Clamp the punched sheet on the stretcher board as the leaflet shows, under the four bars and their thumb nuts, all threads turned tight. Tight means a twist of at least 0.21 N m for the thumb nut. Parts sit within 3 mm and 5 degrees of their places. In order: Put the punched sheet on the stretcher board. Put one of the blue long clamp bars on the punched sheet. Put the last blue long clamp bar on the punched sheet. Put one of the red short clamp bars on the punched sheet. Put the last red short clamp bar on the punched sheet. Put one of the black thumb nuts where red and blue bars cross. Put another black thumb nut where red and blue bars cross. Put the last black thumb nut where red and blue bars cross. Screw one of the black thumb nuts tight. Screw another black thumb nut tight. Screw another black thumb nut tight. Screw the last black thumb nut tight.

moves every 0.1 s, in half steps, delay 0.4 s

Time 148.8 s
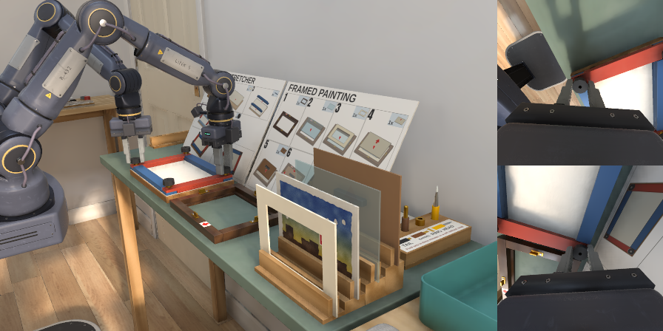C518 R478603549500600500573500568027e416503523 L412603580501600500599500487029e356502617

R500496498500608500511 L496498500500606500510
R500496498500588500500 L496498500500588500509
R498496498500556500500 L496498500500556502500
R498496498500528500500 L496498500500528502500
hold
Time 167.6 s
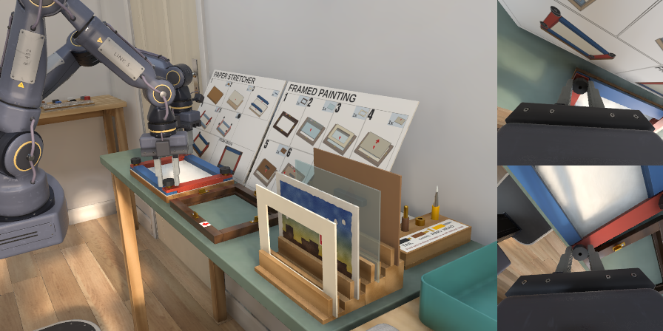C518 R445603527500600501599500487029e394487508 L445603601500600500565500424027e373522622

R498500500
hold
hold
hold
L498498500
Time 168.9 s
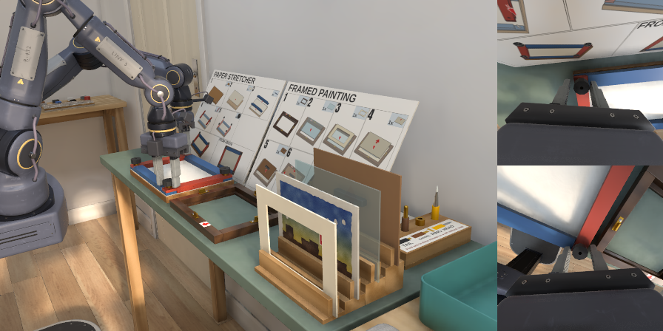C518 R444603527500600499596500472038e393487511 L446603602500600500553500415038e373523623

R498498500500386500500 L498500500500386500500
R498498500502388500500 L498498500500386500500
R498498500500388500500 L498498498500388500500
R498498500500386500500 L498498500500386500500
R498500500500390500500 L498498500500390500500
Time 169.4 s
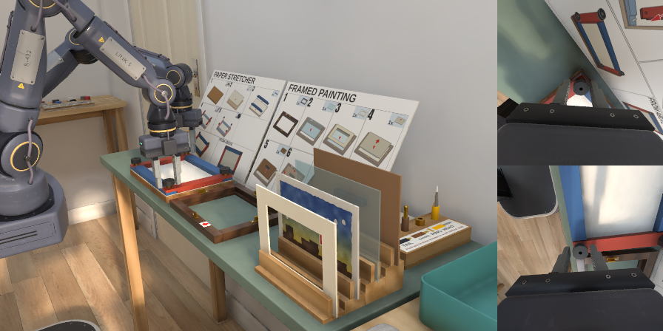C518 R444603527500600499575500566038e396488502 L446603602500600500600500499038e373519618

R498498500500390500500 L498498500500390500500
R498498500500386500500 L498498500500386500500
R496498500500388500500 L498498500500388500500
R496500500500388500500 L498498500500388500500
R498498500500390500500 L498500500500390500500e502496478
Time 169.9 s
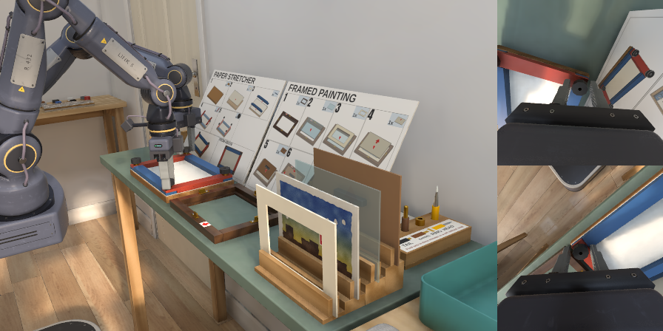C518 R444603527500600500484500599038e398489496 L446603602500600500554500584038e373515611

R498498500500386500500 L498500500500386500500
R498498500500386500500 L496498500500386500500
R498498500500388500500 L496498498500388500500
R498498500500388500500 L498498500502388500500
R498498500500388500500 L498500500502388500500
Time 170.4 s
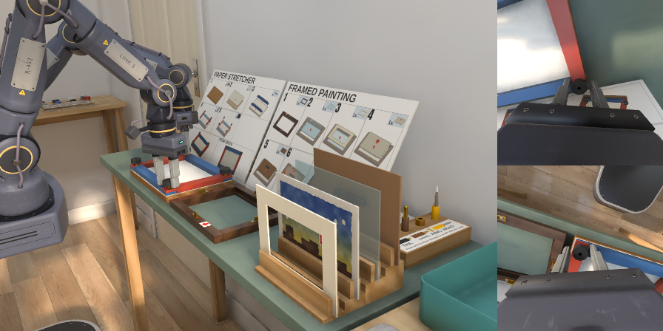C518 R444603527500600500408500539038e400490491 L446603602500600500458500591038e374513605

R498498500500386500500 L498498500500386498500
R498498500500388500500 L498498500500388498500
R498498500500386500500 L498498500500388500500
R498500500500388500500 L498498500500388500500
R498500500500394500462 L498498502500394500462
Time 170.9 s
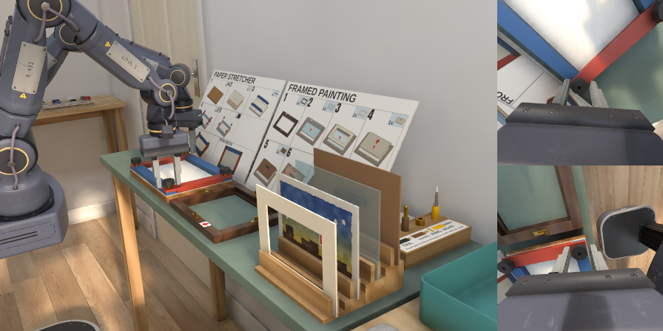C518 R444603527500600500418500443038e402491487 L446603602500600500401500513038e374511596

R498498500500416500500 L496498500500416500500
R498498500500444500500 L496500500500444500500
R498498502502472500500 L498498500500472498500
R498498500500498500500 L498498500500498498500
R498498498500544498500 L498498502500544500500
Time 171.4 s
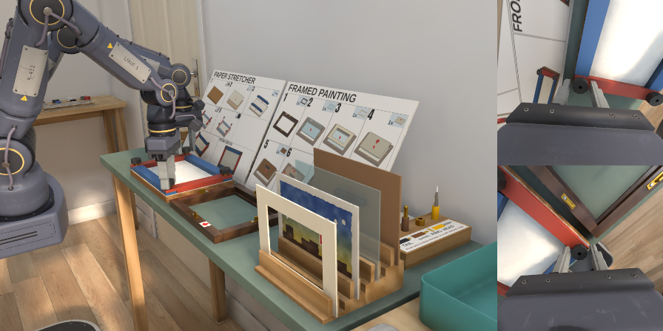C518 R444603527499600499498499400038e403493484 L446603602500600500431500427038e375511589

R498498498500586498500 L498498502500586500500
R498498498500610500500 L498498502500608500500
R498498498500618500500 L498498500500614500500
R498498498500616500500 L496498500500614500500
R498498498500614500500 L496498500500612500500
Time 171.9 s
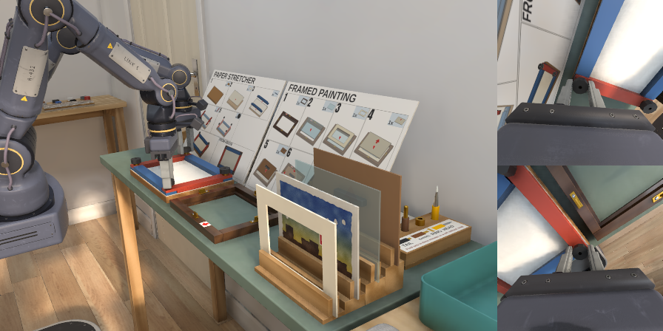C518 R444603527500600500482500402028e403492485 L446603602500600500420500440029e375511590

R498498498498612500500 L496498500500612500500
R498498498498614500500e494494522 L496498500500612500500
R498498498500616500500 L496498500500614500500
R498498498500614500500 L496498500500614500500
R498498498500612500500 L496498500500612502500
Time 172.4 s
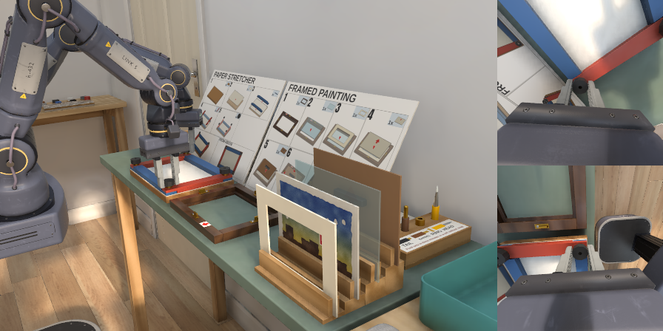C518 R444603527500600500407500464028e402491488 L446603602500600501407500536029e374511598

R498498498498614500500 L496498502500612502500
R498498498498616500500 L496498502500614500500
R498498498500614500500 L496498502500614500500
R498498498500614500500 L496498504500614502500
R498498498500614500500 L496496504500614502500
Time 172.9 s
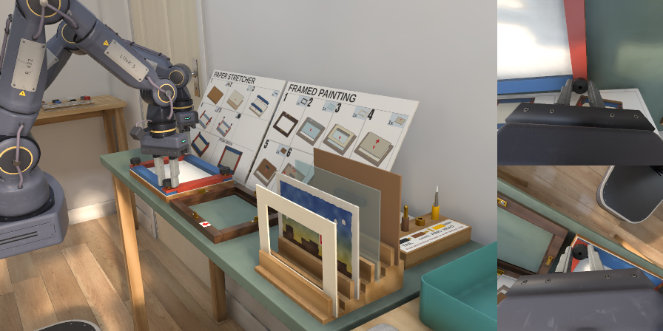C518 R444603527500600500420500560028e400490492 L446603601500600500481500598029e374513606

R498498498500614500500 L496496504500614502500
R498498498500614500500 L496496506500614500500e500518534
R498498498500616500500 L496496506500614500500
R498498498498614500500 L496496506502612500500
R498498498500612500500 L498496506502610500500
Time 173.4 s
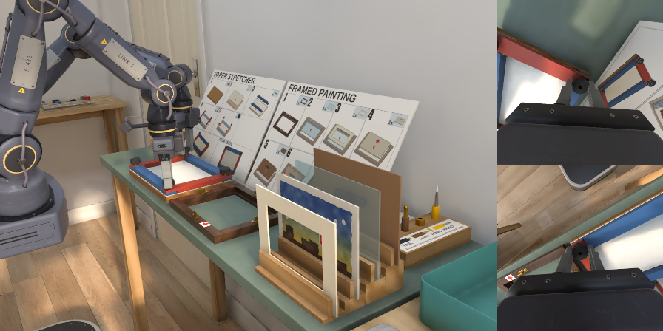C518 R444603527500600500508500600028e398489497 L446603601500600500573500568029e373516613

R498496498500612500500 L498496506502612500500
R498496498498614500500 L498496506502612500500
R498496496498614500500 L496496506500612500500
R498496496498612500500 L498496504500612500500
R498498496498608500510 L498496504500606500510
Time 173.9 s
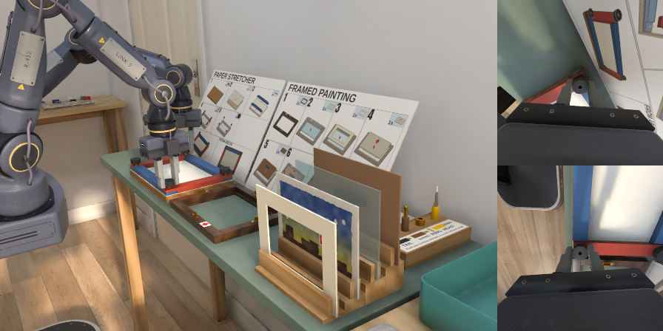C518 R444603527500600500589500546028e396488503 L446603601500600500596500473029e373520619

R498498496498584500509 L498496504502582500509
R498496496498558500500 L498496504502556500500
R498496496498528500500 L498496502500528500500
R498498500500510500500 L498496502500510500500
hold
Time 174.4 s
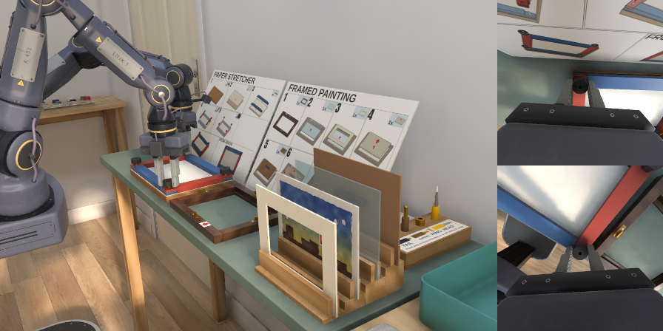C518 R444603527500600500589500455028e393487512 L446603601500600500536500407029e373524624

hold
hold
hold
R496498500500454500500 L498500498500454500500
R496498500500410500500 L498500498500410500500
R498498498500388500500 L498498498500388498500e501488486
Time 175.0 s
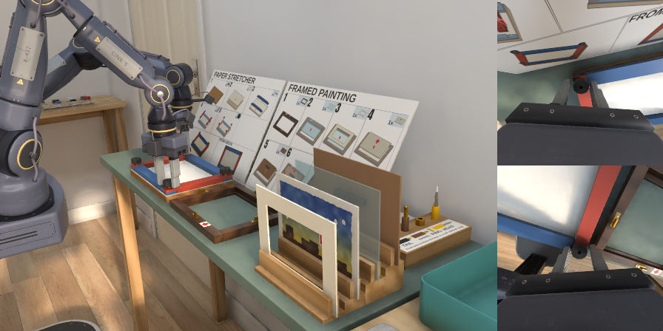C518 R444603527500600500583500444037e392487513 L446603602500600500524500403038e373525625

R498498498500390500500 L498498500500390498500
R498498500500388500500 L498498502500388500500
R498498500500388500500 L498496500500388500500
R498498500500388500500 L498498500500388500500
R498498500500390500500 L498498498500388500500
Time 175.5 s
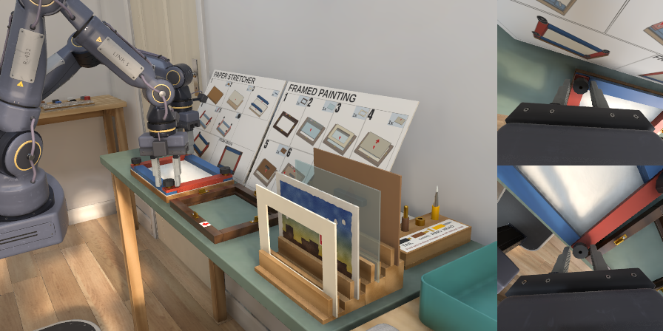C518 R444603527500600500599500511037e394487506 L446603602500600500581500442038e373522622

R498498500500386500500 L498498500500386500500
R498500500500388502500 L498498500500388500500
R498500500500386502500 L498498500500386500500
R498498500500386500500 L498498500500386500500
R498498500500386500500 L498498500500386500500
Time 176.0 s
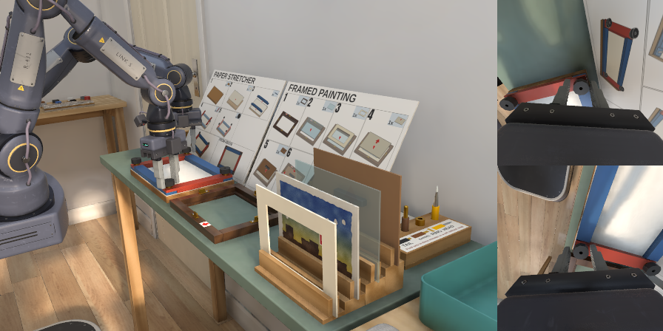C518 R444603527500600500544500590037e397488499 L446603602500600500593500537038e373518616

R498498500500388500500 L496498500500388500500
R498498500500388500500 L498498500500388500500
R498498500500388500500 L498500500500388500500
R498498498500388500500 L498500500500388500500
R498498500500388500500 L498498500500388500500e504494478
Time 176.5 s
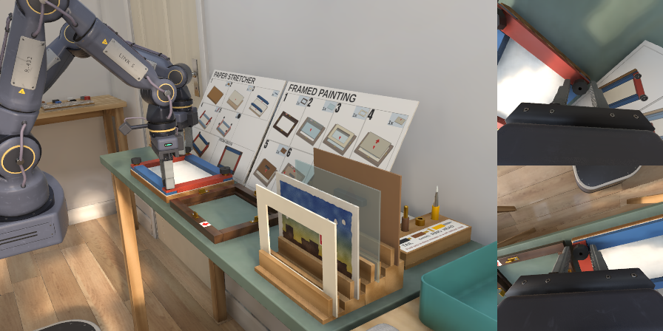C518 R444603527500600499447500585037e399489494 L446603602500600500517500598038e373514609

R498498500500388500500 L498498500502388500500
R498500500500386500500 L498498500502386500500
R498500500500388500500 L496500500500388500500
R496498500500388500500 L498498500500388498500
R498498500500386500500 L498498500500388498500
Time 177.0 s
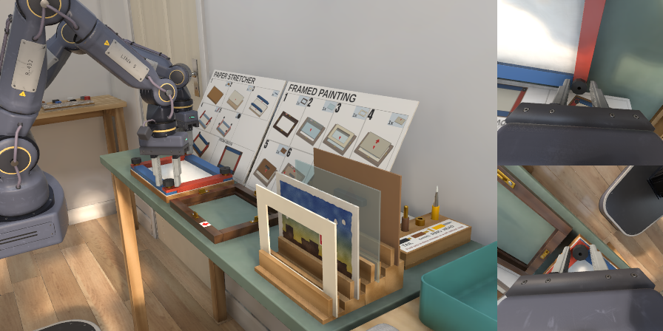C518 R444603527500600500400500500037e401490490 L446603602500600500426500567038e374512602

R498498500500390500500 L498498500500390500500
R498498500500388500500 L496498500500388500500
R498498500500392500462 L498498500500392500462
R498498500500416500500 L498498500500416500500
R498498500500442500500 L498500500500442500500
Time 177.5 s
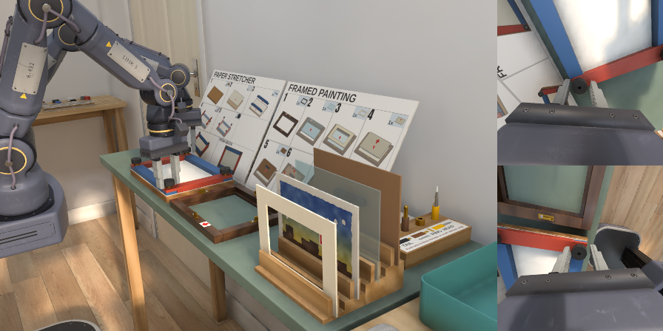C518 R444603527500600500447500415037e403492486 L446603602500600500404500473038e375511594

R498498502500472500500 L498498500500472498500
R498498498500498500500 L496498502502498498500
R496498498500544500500 L496498502502544500500
R496498498500586500500 L496498500500586500500
R496498498500610500500 L496498500500608500500
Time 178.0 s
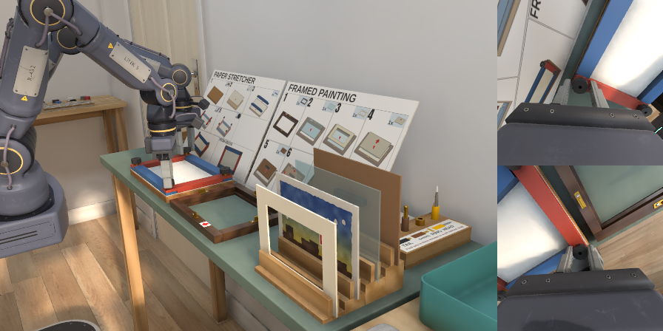C518 R444603527500600500510500401027e404493484 L446603602500600500441500420030e376511588

R498498498500614500500 L496498500500612500500
R498498498500616500500 L496498500500614500500
R498498498500614500500 L496498500500612500500
R498498498500614500500 L496498500500614500500
R498498498500616500500 L496498500500614502500
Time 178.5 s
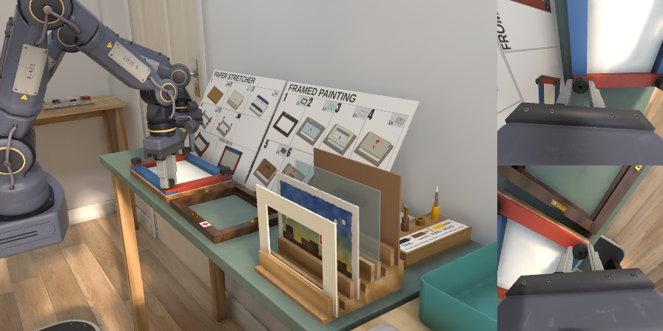C518 R444603527500600500444500417027e403492486 L446603602500600500403500477029e375511594

R498498498500616500500 L496498500500614502500
R498498498500612500500 L496498500500612502500
R498498498500612500500 L496498500500610502500
R498498498500614500500e492496525 L496498502500614502500
R498498500500614500500 L496498502500614502500
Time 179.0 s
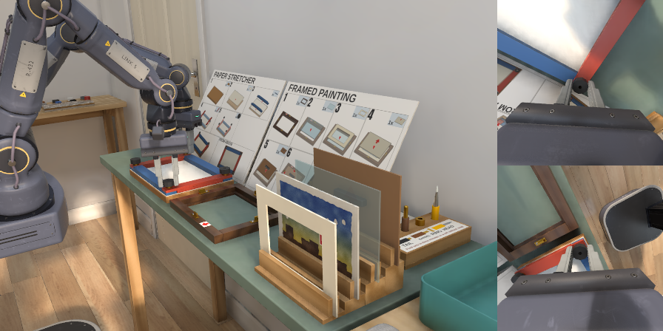C518 R444603527500600500400500505027e401490489 L446603602501600500429500571029e374512602

R498498498500616500500 L496498502500614502500
R498498498500614500500 L496498504500612500500
R498498498500614500500 L496498504500614500500
R498498498500614500500 L496498504500614500500
R498498498500612500500 L498496506500610500500
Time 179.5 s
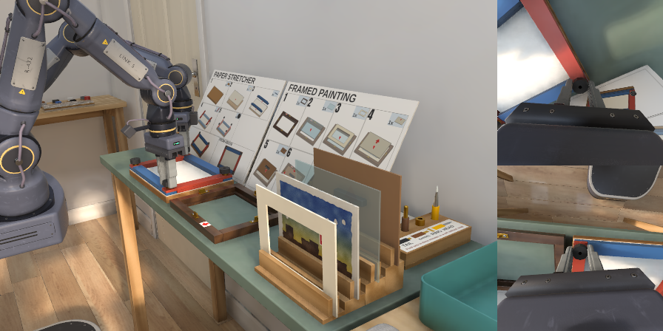C518 R444603527500600500450500587027e399489494 L446603601500600500521500598029e373514609

R498498498500612500500 L498496506500610500500
R498498498500612500500 L498496506502612500500
R498498498500614500500 L498496506502614500500e502522528
R498498498500612500500 L498496506502610500500
R498498498500612500500 L498496506500610500500
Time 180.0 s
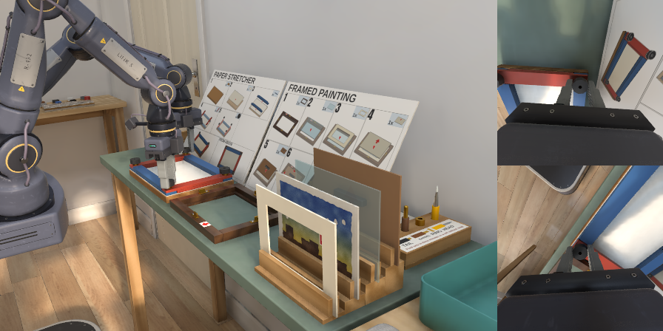C518 R444603527500600500547500588027e397488499 L446603601500600500594500534029e373517616

R498498496500612500500 L498496506500612500500
R498498496500610500500 L498496506502610500500
R498498496498606500511 L498496506502606500510
R498498496498584500500 L498496504500584500509
R498498496500558500500 L500496504500556500500
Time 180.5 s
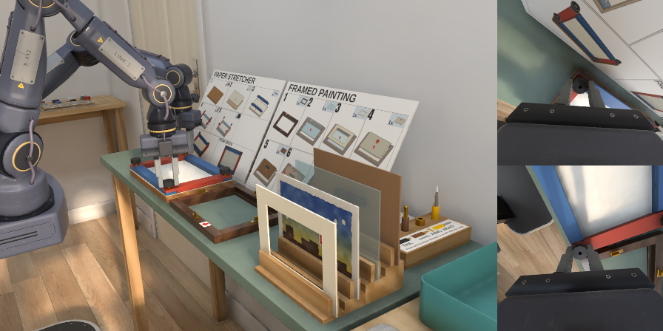C518 R444603527500600500600500506027e394487506 L445603601500600500578500437029e373522622

R498498496500530500500 L500496504502528500500
hold
R498498500
hold
hold
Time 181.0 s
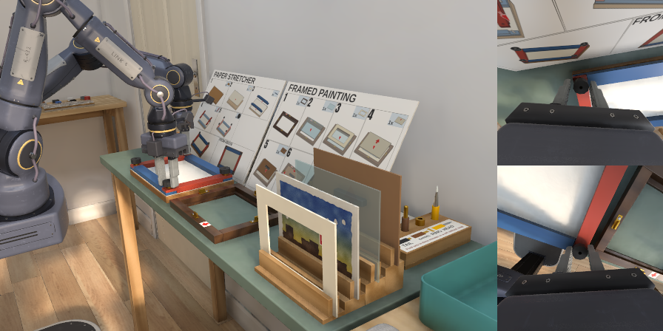C518 R444603527500600500583500444038e392487513 L446603602500600500524500403039e373525625

hold
R498498500500456500500 L498498498500456498500
R498498500500410500500 L498498498500410498500
R498498498500390500500 L498498500500390500500
R498498498500388500500 L498498500500388500500
R498498500500386500500 L498498500500388500500
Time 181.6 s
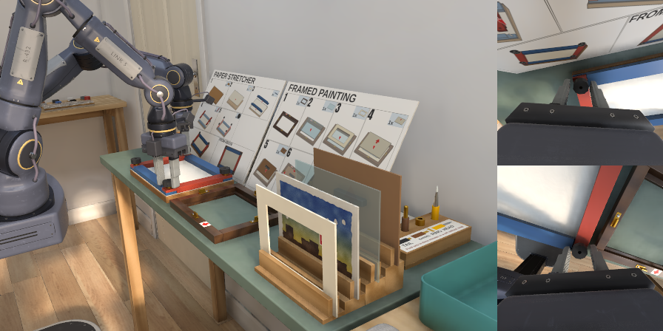C518 R444603527500600500589500454038e392487512 L446603602500600500535500406038e373524624

R498498500500386500500 L496498500500386500500e501488486
R498498500500386500500 L498500500500386500500
R498498500500388500500 L498500500500386500500
R498498500500388500500 L498498500500386500500
R498498500500388500500 L498496500502388498500
